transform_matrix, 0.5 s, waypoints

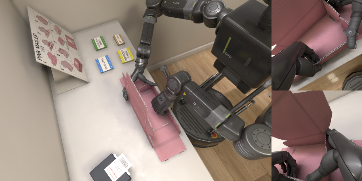R 520 -145 48, 7 91 -41, 98 -14 -13, 96, tips 22 -34 108, 22 128 108, 4 128 111, -13 127 107, -30 123 86. L 465 -44 24, -31 4 -95, -94 14 32, 0, tips 16 -39 124, 20 -52 124, 4 -53 123, -12 -52 120, -27 -52 109. Base. Camera 731 203 781, -23 -45 -86, -85 52 -5
right matrix: 0.180 0.981 0.073 0.520 0.396 -0.141 0.907 -0.145 0.900 -0.134 -0.414 0.048; gripper: 0.096; thumb: 0.022 -0.034 0.108; index: 0.022 0.128 0.108; middle: 0.004 0.128 0.111; ring: -0.013 0.127 0.107; little: -0.030 0.123 0.086
left matrix: -0.150 -0.938 -0.314 0.465 -0.989 0.144 0.043 -0.044 0.005 0.316 -0.949 0.024; gripper: 0.000; thumb: 0.016 -0.039 0.124; index: 0.020 -0.052 0.124; middle: 0.004 -0.053 0.123; ring: -0.012 -0.052 0.120; little: -0.027 -0.052 0.109
base: 0.000 0.000 0.000

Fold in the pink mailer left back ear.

right matrix: 0.166 0.983 0.081 0.521 0.404 -0.142 0.904 -0.143 0.900 -0.117 -0.421 0.041; thumb: 0.006 -0.031 0.109; index: 0.022 0.124 0.112; middle: 0.004 0.127 0.111; ring: -0.013 0.128 0.107; little: -0.030 0.123 0.085
left matrix: -0.150 -0.934 -0.323 0.464 -0.989 0.143 0.045 -0.043 0.005 0.326 -0.945 0.027; gripper: 0.006; thumb: 0.016 -0.035 0.124; index: 0.020 -0.057 0.124; middle: 0.004 -0.057 0.123; ring: -0.012 -0.056 0.120; little: -0.027 -0.056 0.109
